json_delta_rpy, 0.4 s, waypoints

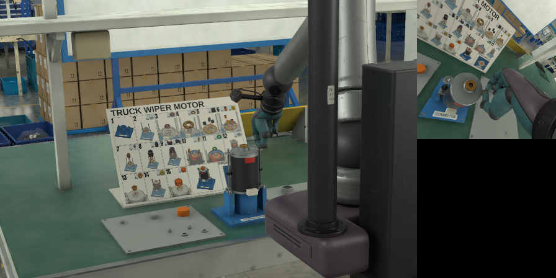R 562 -31 177, 1 0 -100, 98 -20 1, 0, tips 19 37 106, 18 57 108, 7 44 65, -9 41 57, -21 41 52. Base. Camera -1074 770 662, 90 -36 -24, -38 -93 -3

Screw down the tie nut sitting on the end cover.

{"arm": {"position": {"x": -2.2, "y": 1.8, "z": -0.5}, "rotation": {"roll": -0.6, "pitch": -0.2, "yaw": -41.4}, "thumb": {"thumb_x": -0.2, "thumb_y": 11.0, "thumb_z": -6.0}, "index": {"index_x": 2.5, "index_y": -13.1, "index_z": -6.8}, "middle": {"middle_x": 0.0, "middle_y": 1.0, "middle_z": -2.0}, "ring": {"ring_x": -1.0, "ring_y": 1.0, "ring_z": -1.0}, "little": {"little_x": 0.2, "little_y": 0.2, "little_z": -0.7}}, "base": {"forward": 0.0, "left": -0.1, "turn_left": 0.0}}
